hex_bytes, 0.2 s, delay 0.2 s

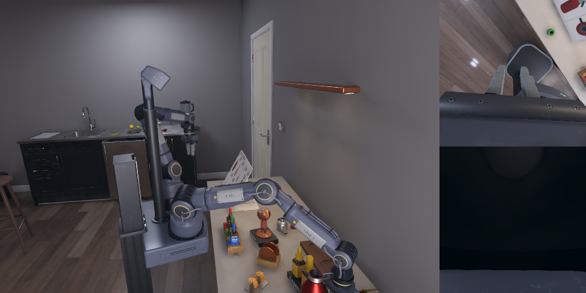R 374 792 735, 0 100 0, -32 0 95, 44. L -203 480 1645, 1 100 0, 77 0 -64, 25. Base. Camera 808, -1 26 97, 100 4 0

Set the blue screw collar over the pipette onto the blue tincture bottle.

7FC7F880481B806801F69800800800800800800C5C800800800
